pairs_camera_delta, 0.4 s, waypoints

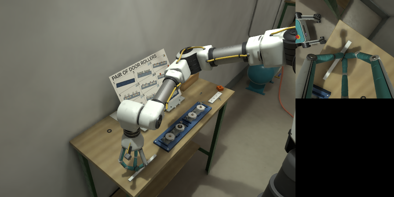R -54 281 899, 1 80 60, -79 -36 49, 3, tips 0 -9 198, 5 4 197, -7 4 197. Base. Camera 801, -1 -80 -60

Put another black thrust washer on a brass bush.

position x=+108 y=-93 z=+88 rotation rx=+0.0 ry=+0.2 rz=-0.2 grip=-3 thumb thumb_x=+0 thumb_y=+2 thumb_z=+0 index index_x=-1 index_y=-1 index_z=+0 middle middle_x=+1 middle_y=-1 middle_z=+1 | base forward=+0 left=+0 turn_left=+0.0
